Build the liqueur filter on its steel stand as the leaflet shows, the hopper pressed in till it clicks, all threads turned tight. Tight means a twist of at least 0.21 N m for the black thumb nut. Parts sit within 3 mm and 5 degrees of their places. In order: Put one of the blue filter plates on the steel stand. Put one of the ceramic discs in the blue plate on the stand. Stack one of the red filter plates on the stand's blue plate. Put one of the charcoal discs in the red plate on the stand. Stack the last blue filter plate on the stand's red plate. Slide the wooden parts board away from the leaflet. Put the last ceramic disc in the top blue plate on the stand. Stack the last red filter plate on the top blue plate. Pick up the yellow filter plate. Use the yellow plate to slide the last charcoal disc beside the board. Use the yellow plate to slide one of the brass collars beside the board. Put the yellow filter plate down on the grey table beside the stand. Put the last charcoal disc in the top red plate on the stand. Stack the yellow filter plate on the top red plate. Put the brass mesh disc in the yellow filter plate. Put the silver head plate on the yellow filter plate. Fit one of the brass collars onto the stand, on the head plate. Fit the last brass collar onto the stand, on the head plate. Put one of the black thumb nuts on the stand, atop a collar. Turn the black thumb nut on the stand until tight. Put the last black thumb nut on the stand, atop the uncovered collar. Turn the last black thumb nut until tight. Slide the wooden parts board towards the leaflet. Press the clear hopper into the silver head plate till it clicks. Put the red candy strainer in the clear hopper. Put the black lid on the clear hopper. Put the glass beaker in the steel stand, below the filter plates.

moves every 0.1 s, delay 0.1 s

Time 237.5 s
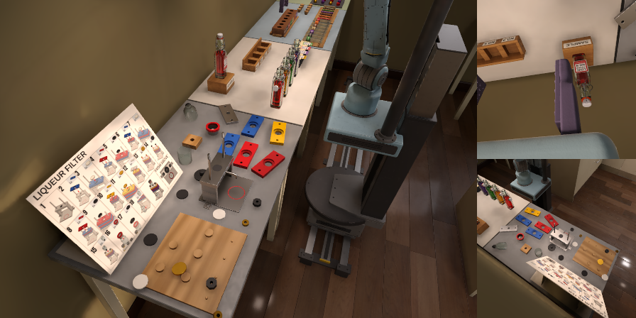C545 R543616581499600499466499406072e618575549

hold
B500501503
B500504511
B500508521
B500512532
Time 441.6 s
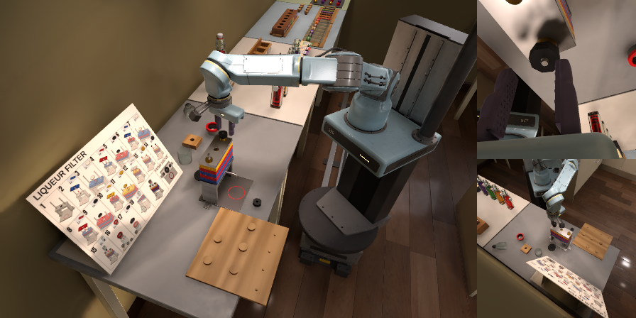C545 R486659444500600500418500557038e567606437

R534510462500458500500e532485485
R532520463501458499500
R532525463501458499500
R532528464500459499504
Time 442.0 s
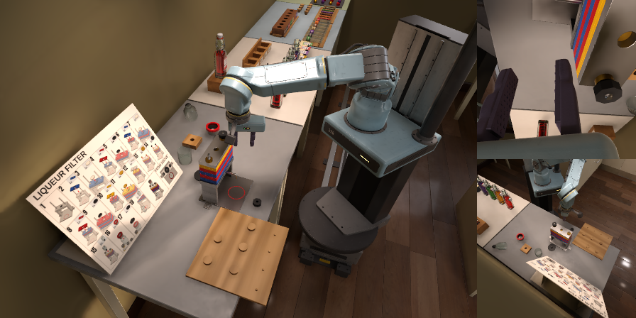C545 R501663426500600500400500493038e580599431

R531530465500459499500
R528533467500459500500
R527537470500458500500e512505490
R523541475500458499500
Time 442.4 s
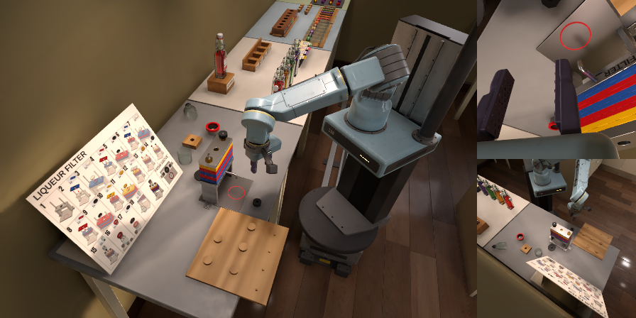C545 R514677412500600500423500436042e589598427

R519546479500458499500
R512543486500464500500
R506534493500473500500
R502521498500483500500
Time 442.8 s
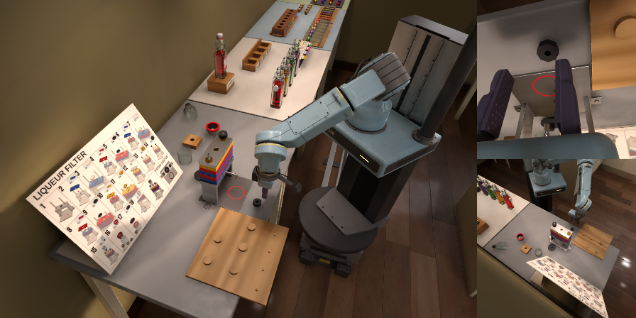C545 R521694405500600500465500406042e589602424

R500508500
R501501500
hold
hold
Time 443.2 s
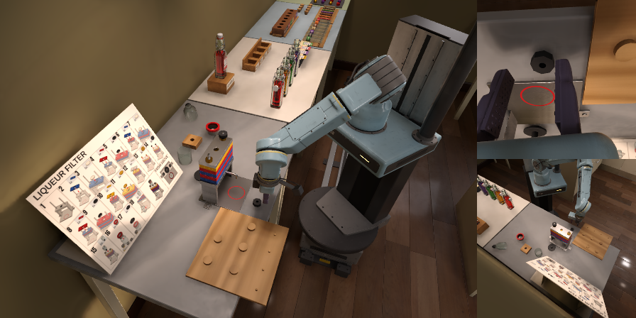C545 R522699404500600500480500402042e587604424

hold
R494505503500500500497
R487511506500499500500
R485520508500499499500
R488525507
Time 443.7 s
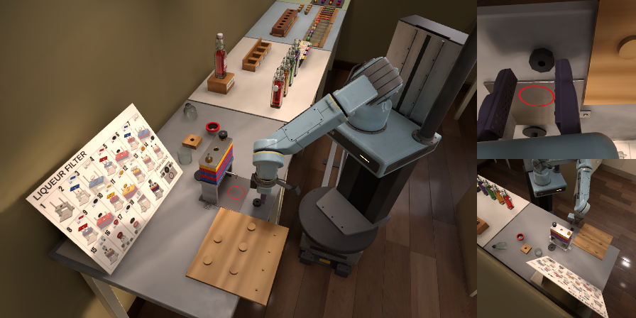C545 R520701405500600500480500402039e585606425

R493523504
R498516501500500500482
R500508500
hold
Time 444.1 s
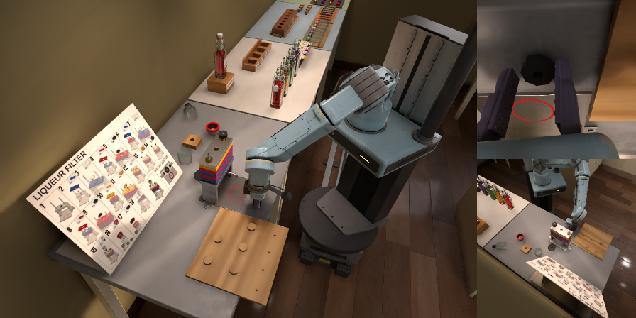C545 R516711407501600500481500402032e579612424

hold
hold
R500501500500500500492
R500499500500499500500e501500499
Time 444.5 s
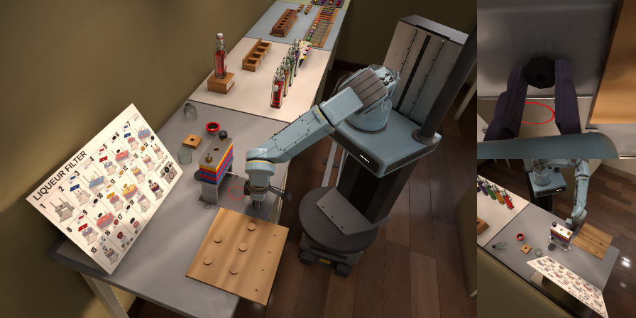C545 R516711407501600500481500402027e579612424

R500492500500496500500e503495500
R500482500500492500500e504487504
R499467500500481500500e503476511
R497457501500470500500e501469518
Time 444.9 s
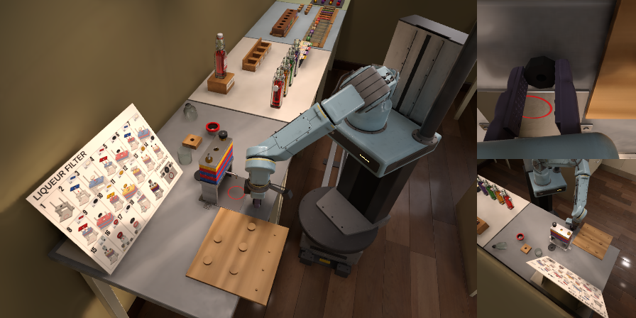C545 R516709407501600500485500401027e580610425

R494451501500464500500e499468522
R492452502500464500500e497472522
R488453503500464499500e494477523
R484454503500464499500
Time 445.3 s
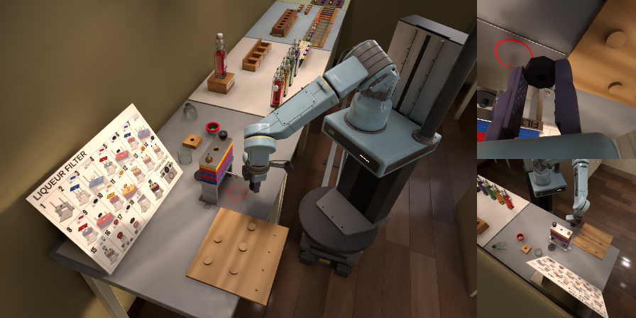C545 R513688408500600500536500407027e580597433

R479456505500464500500
R475459506500464500500
R469464507500464500500
R464468508500464500500
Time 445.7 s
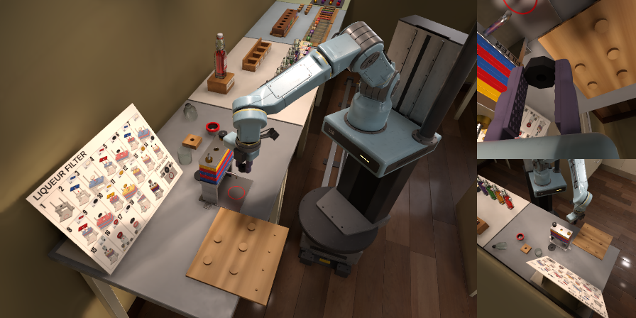C545 R505668410500600500579500439027e574591443

R462476509500465499500
R460480509500466499500
R466488508500473500500
R477494505500482500500
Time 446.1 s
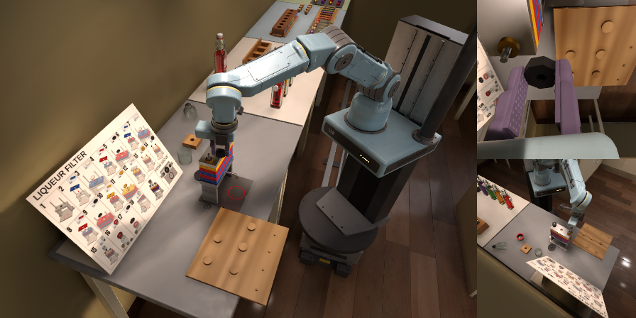C545 R488656413500600500599500488027e560598451

R488497502500490500500
hold
hold
hold
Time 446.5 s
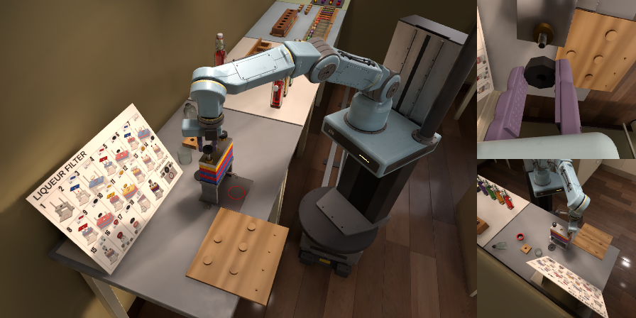C545 R482655415500600500600500505027e554605453

R500507504499500501500
R500513508499498501500
R500512508499492501500
R499510504500487500500
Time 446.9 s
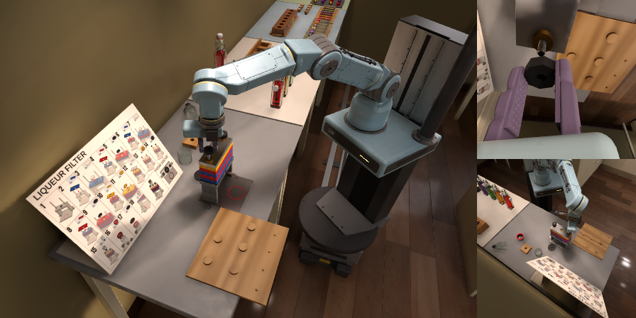C545 R482657416499600499600501506027e555603454

R499506502500485500500
R500507502500485500500
R500507501500490499500
hold
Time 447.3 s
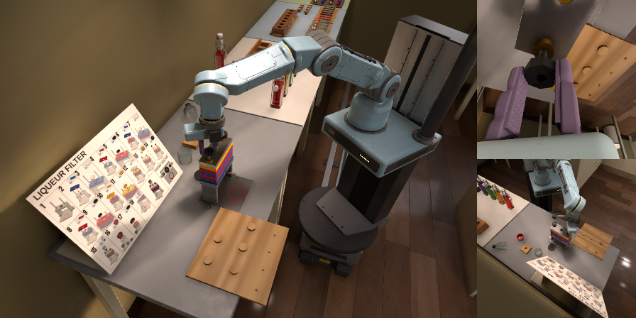C545 R482659418498600499596502527027e555601455

hold
R499508501500493499500
R499508502500485499500
R499509502501482499500
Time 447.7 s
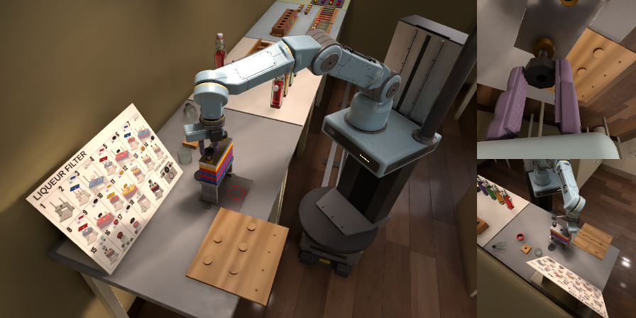C545 R482659418498600498595502531027e554601456

R499510502501483499500
R499510501501490498500
hold
hold
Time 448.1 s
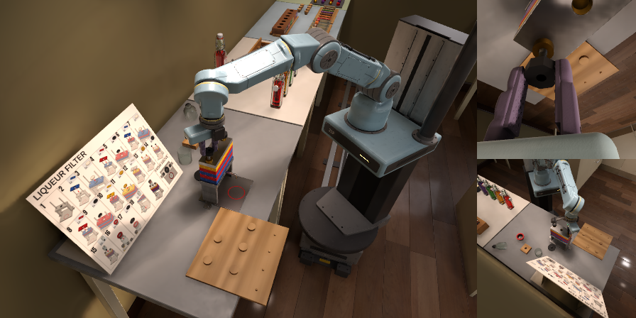C545 R481659419498600498585503553027e554601457

R499505500500502499500
R500502499500506499500
R500500497501517499500
R501500496501528500500
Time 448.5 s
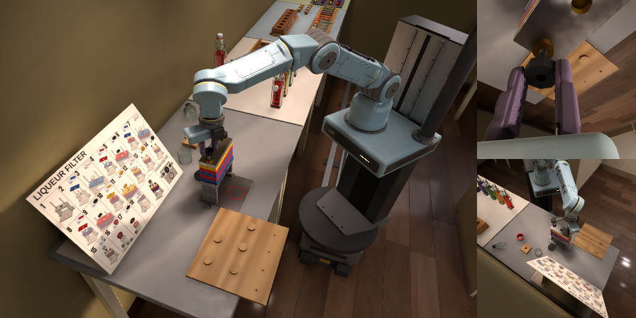C545 R481659418499600498586502551027e554601457

R501500496500531500500e505502490
R501500497500526500500
R500502498500508500500
R500504500500491500500
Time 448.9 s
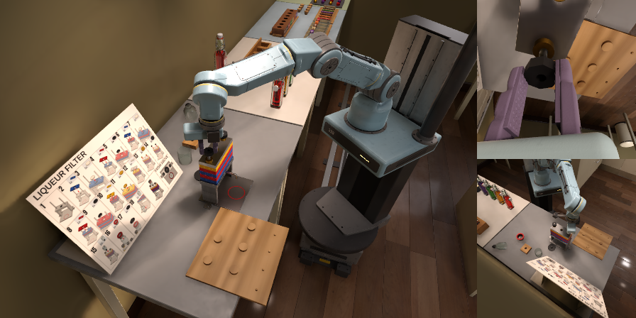C545 R482659417499600499599501516027e555602454

R500506501500485500500
R500507501500486500500
R500507501500492499500
hold
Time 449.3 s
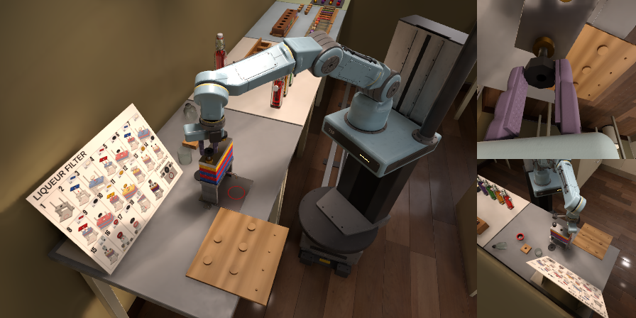C545 R482659417498600499596502527027e555601454

hold
R499508501501492499500
R499508502501484499500
R499509502500481499500
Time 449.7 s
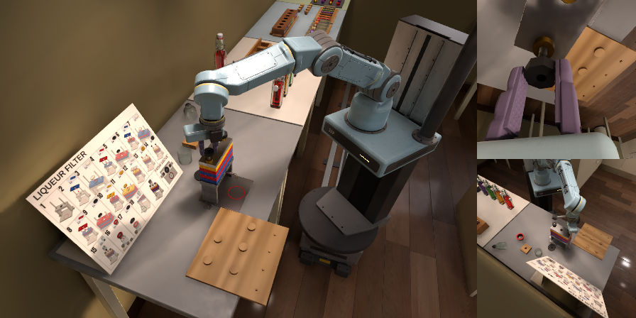C545 R482659417498600499594502533027e555601455

R499510502500482498500
R499510502501489498500
R499510501
hold
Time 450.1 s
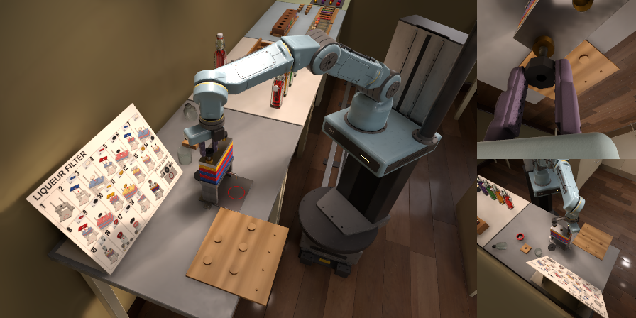C545 R481659418499600498585502552027e554601456

hold
R499505500500502499500
R500502500500506499500
R500501500501517499500
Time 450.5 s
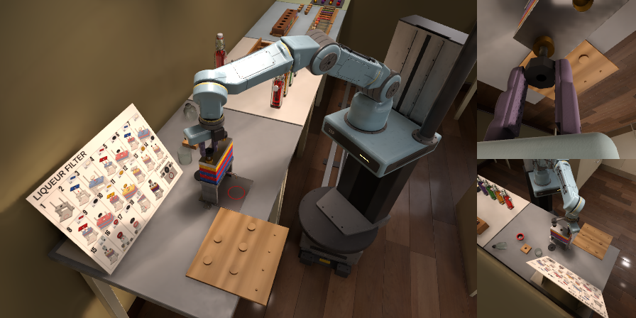C545 R481659418499600498586502551027e554601456

R500500500501527500500
R501500499500531500500
R501500499500526500500
R500502500500508500500
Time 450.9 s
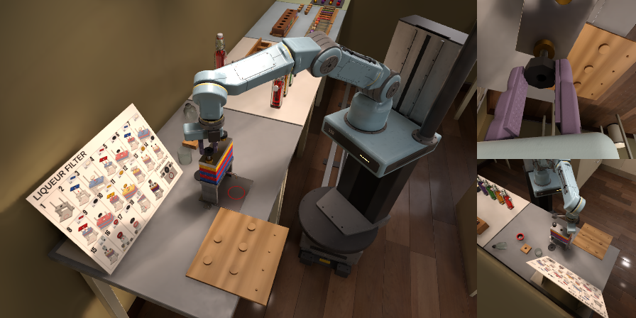C545 R482659418499600499599501516027e555602455

R500504501500491500500
R500505502500485500500
R500503502500487500500
R500502501500492500500
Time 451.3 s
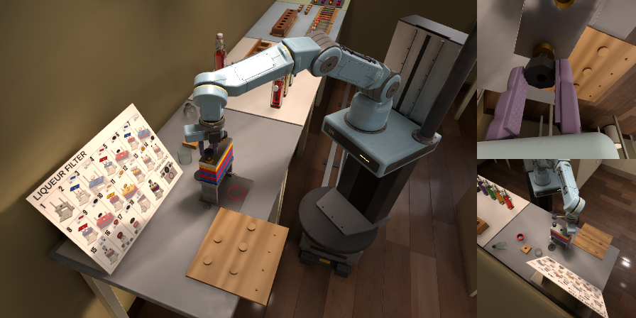C545 R482660418499600499597501525027e555602455

hold
hold
R500503500
R500506500
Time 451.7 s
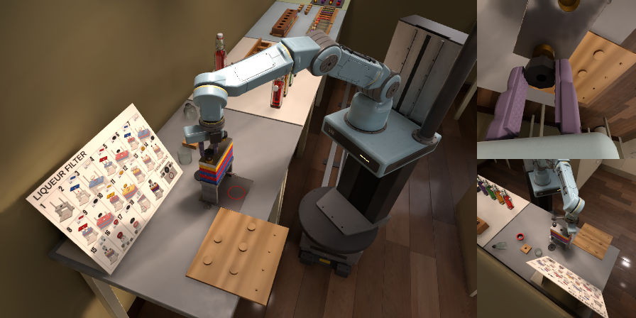C545 R482661418499600499595501530027e554601455

R500507500
R500505500500502500500
R501504499500511500500
R501504497500523500500
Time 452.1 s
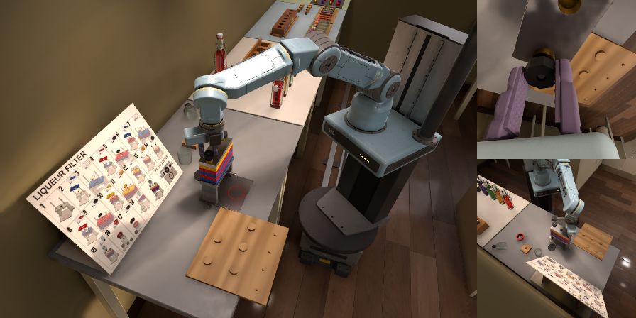C545 R481662418499600499596501527027e554602455

R501504496500538500500
R500504494500550500500
R499504494500554501500
R497504495500554501500e503512485
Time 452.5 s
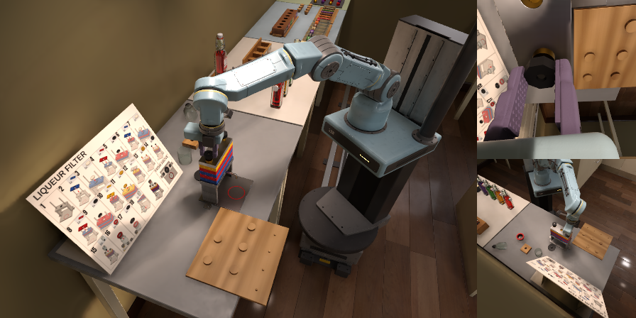C545 R482662416499600499597501477027e555604452

R496504495500556501500
R495503496501555501500
R494503498501556501500
R494503499501555501500
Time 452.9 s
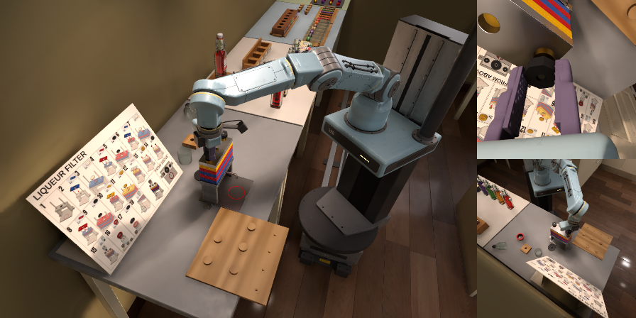C545 R480662414499600500550501414027e555609447

R493503500501556501500
R493503502501556501500
R494503503501555501500
R494503504500555501500
